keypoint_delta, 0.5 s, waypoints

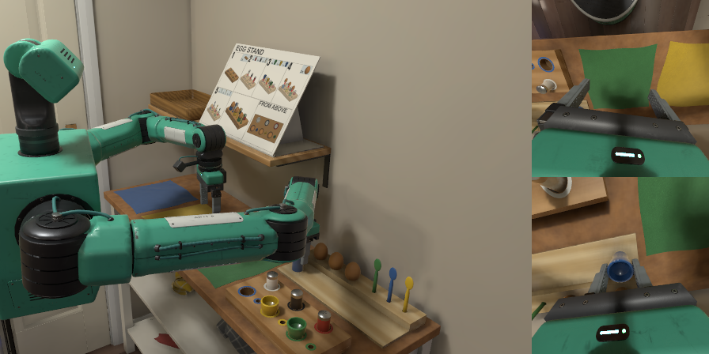R 117 687 1174, -1 100 0, -58 -1 82, 44. L -143 563 1218, 0 100 0, -39 0 92, 110. Base. Camera 741, 1 35 93, 100 -3 0

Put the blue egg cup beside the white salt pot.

R500488500497500504505501493 L500500500500500500500500500
